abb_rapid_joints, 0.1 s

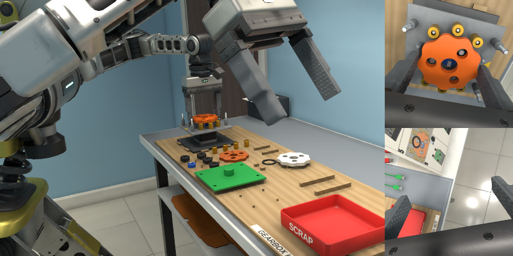R joints 126 70 -96 88 -110 102 -123, 470 -514 289, 37 -41 -83, -74 -67 0, 110. L joints 105 51 -100 104 100 -90 -22, 436 228 97, -1 0 -100, -96 -28 1, 78. Torso joints 303. Base. Camera 328 -906 378, 6 96 -27, 99 -8 -8
T_ROB_R: MoveAbsJ [125.7,70.2,-96.2,87.8,-109.9,101.7,-123.2], vmax, fine, tool0;
T_ROB_R: g_MoveTo 110.0;
T_ROB_L: MoveAbsJ [105.3,51.4,-100.5,104.2,100.0,-89.5,-21.6], vmax, fine, tool0;
T_ROB_L: g_MoveTo 78.3;
Set_torso [303.1];
Set_base [0.0,0.0,0.0];

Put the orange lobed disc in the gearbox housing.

T_ROB_L: MoveAbsJ [105.1,51.4,-100.6,104.3,99.8,-89.3,-21.6], vmax, fine, tool0;
T_ROB_L: g_MoveTo 68.3;
